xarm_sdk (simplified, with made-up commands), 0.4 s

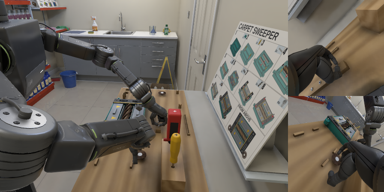R 452 -192 65, 0 0 -100, 7 100 0, 36, tips 12 6 94, 13 73 95, 5 37 62, -9 34 55, -18 33 50. L 597 8 35, 0 0 -100, -97 26 0, 0, tips 15 -29 90, 16 -46 92, 6 -36 59, -8 -34 53, -18 -33 47. Base. Camera 396 -694 548, 16 88 -44, 99 -17 1
right.set_servo_cartesian([452.1, -192.3, 64.9, -180.0, -0.1, 175.7])
right.set_gripper_position(375)
right.move_thumb(12.1, 6.4, 94.2)
right.move_index(12.9, 72.7, 95.3)
right.move_middle(5.1, 36.5, 61.9)
right.move_ring(-8.6, 34.0, 55.3)
right.move_little(-17.7, 33.1, 49.6)
left.set_servo_cartesian([596.5, 7.8, 34.9, -179.9, 0.0, -105.1])
left.set_gripper_position(0)
left.move_thumb(14.7, -28.6, 90.0)
left.move_index(15.6, -45.8, 91.5)
left.move_middle(5.7, -36.4, 59.0)
left.move_ring(-7.8, -34.0, 52.6)
left.move_little(-17.7, -32.9, 47.4)
base.move(0.0, 0.0, 0.0)

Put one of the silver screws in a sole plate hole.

right.set_servo_cartesian([452.1, -192.4, 65.0, -179.9, 0.0, 175.7])
right.set_gripper_position(378)
right.move_thumb(12.2, 6.8, 94.6)
right.move_middle(5.1, 36.4, 61.1)
right.move_little(-17.7, 33.1, 49.4)
left.set_servo_cartesian([577.5, 3.9, 77.7, -179.9, 0.0, -105.1])
left.move_thumb(14.3, -30.5, 89.5)
left.move_index(15.3, -44.4, 91.4)
left.move_middle(5.7, -36.3, 58.8)
left.move_ring(-7.9, -34.1, 52.5)
left.move_little(-17.6, -32.9, 47.3)
